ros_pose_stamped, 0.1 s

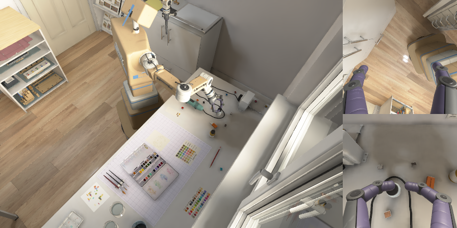R 431 -602 91, 41 -51 -76, -83 -55 -9, 17, tips 0 -17 130, 0 16 131. L 370 291 192, 0 0 -100, -34 -94 0, 126, tips 0 75 146, 0 -74 147. Base. Camera -273 -1289 1406, 23 50 -84, 92 -38 2
right_pose: {position: {x: 0.4313, y: -0.6018, z: 0.0913}, orientation: {x: 0.818, y: -0.457, z: 0.323, w: 0.129}}
right_gripper: {position: 0.0167}
right_thumb: {thumb_x: 0.0000, thumb_y: -0.0168, thumb_z: 0.1304}
right_index: {index_x: 0.0000, index_y: 0.0165, index_z: 0.1307}
left_pose: {position: {x: 0.3699, y: 0.2910, z: 0.1918}, orientation: {x: -0.985, y: 0.174, z: 0.000, w: 0.001}}
left_gripper: {position: 0.1261}
left_thumb: {thumb_x: 0.0000, thumb_y: 0.0746, thumb_z: 0.1460}
left_index: {index_x: 0.0000, index_y: -0.0741, index_z: 0.1465}
base: {forward: 0.0000, left: 0.0000, turn_left: 0.000}

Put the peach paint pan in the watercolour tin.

right_pose: {position: {x: 0.4296, y: -0.5887, z: 0.0888}, orientation: {x: 0.796, y: -0.523, z: 0.291, w: 0.094}}
right_gripper: {position: 0.0178}
right_thumb: {thumb_x: 0.0000, thumb_y: -0.0177, thumb_z: 0.1304}
right_index: {index_x: 0.0000, index_y: 0.0169, index_z: 0.1306}
left_pose: {position: {x: 0.3699, y: 0.2909, z: 0.1919}, orientation: {x: -0.985, y: 0.174, z: 0.000, w: 0.000}}
base: {forward: 0.0002, left: 0.0001, turn_left: 0.000}
